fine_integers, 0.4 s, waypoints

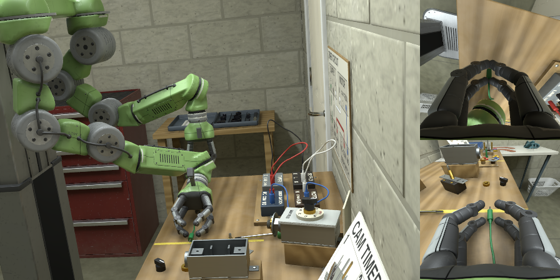R 407 -187 27, 1 -94 -34, -100 -1 0, 16, tips 18 -16 146, 18 16 147, -18 16 146, -18 -16 147. L 395 149 71, 2 -10 -99, 98 18 0, 0, tips 18 4 147, 18 -6 147, -18 -10 147, -18 6 146. Base. Camera 649 -1298 544, -15 96 -25, 99 12 -10
40673,-18708,2680,14698,-14549,10320,1602,1842,-1597,14625,1842,1606,14659,-1842,1640,14625,-1842,-1639,14685,39503,14871,7141,19626,23478,-994,0,1842,396,14666,1842,-628,14711,-1842,-984,14651,-1842,621,14644,0,0,0

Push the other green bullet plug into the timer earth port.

40648,-18665,2524,14719,-14553,10285,715,1842,-1197,14625,1842,1106,14659,-1842,1245,14625,-1842,-1033,14684,39530,14853,7114,19639,23491,-989,0,1842,-1095,13873,1842,1560,13518,-1842,1092,13644,-1842,-1352,13641,3,-1,2
